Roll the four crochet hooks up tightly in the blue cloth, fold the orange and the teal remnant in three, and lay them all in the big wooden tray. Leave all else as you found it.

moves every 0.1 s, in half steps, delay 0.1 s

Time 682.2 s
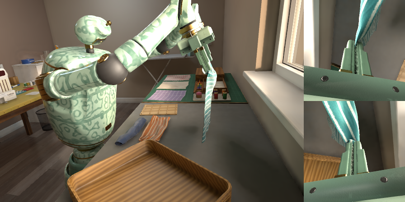C519 R540531416539592495588461471002e462520395 L557531465534592481412539529002e513515534

hold
hold
hold
R499500498 L499498503
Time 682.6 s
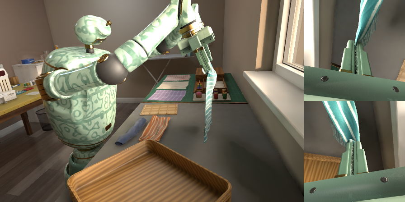C519 R540531416539592495588461471002e462520395 L557531465534592481412539529002e513515534

R498502497e502508499 L500500504
R498502494e502510499 L502502506
R498502494 L502502506
R498502494 L503502508
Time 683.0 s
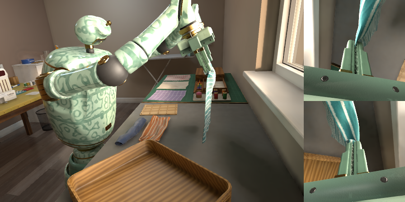C519 R540532415539592495588461471002e462521394 L557532466534592481412539529002e513515535

R498502494 L502502506
R498504494 L502502506
R498504494 L502502506
R497502492 L503504508
